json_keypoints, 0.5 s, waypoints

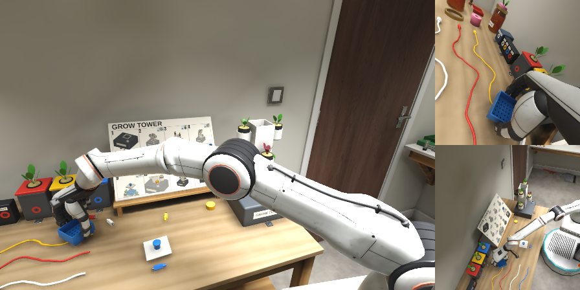R 533 741 42, 0 0 -100, 59 80 0, 71, tips 21 20 177, 33 112 178, 9 112 178, -14 57 88, -30 57 79. Base. Camera -140 394 616, 90 -17 -39, -17 -98 3
{"arm": {"points": [533.4, 740.9, 161.7, 506.0, 704.4, 41.8, 559.7, 777.3, 41.6], "thumb": [21.3, 19.8, 176.6], "index": [33.4, 111.5, 178.0], "middle": [9.1, 111.9, 177.6], "ring": [-13.7, 57.3, 87.8], "little": [-29.6, 56.6, 79.2]}, "base": [0.0, 0.0, 0.000]}

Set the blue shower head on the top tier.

{"arm": {"points": [542.4, 680.9, 242.9, 517.7, 652.3, 122.9, 566.7, 710.4, 123.0], "thumb": [22.3, 39.2, 174.1], "index": [32.5, 100.3, 177.0], "middle": [9.1, 102.6, 176.6], "ring": [-13.8, 58.9, 80.8], "little": [-30.2, 58.6, 73.7]}, "base": [-0.1, -0.1, 0.000]}
